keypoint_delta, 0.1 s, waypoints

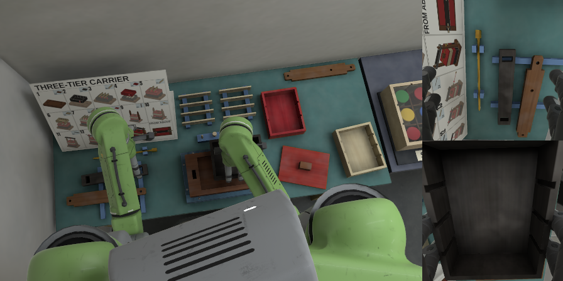R 55 1125 252, 0 100 1, 12 1 -99, 116, tips 18 -68 147, 18 64 148, -18 64 148, -18 -66 147. L -248 1090 263, 0 100 0, 15 0 -99, 126, tips 18 74 147, 18 -74 147, -18 -74 147, -18 74 147. Base. Camera 1235, -1 96 26, 100 1 0

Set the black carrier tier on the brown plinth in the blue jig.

R458502471499501483500498513t500518504i500462501m500462501r500540502 L501500500i500500500m500500500 B500500500
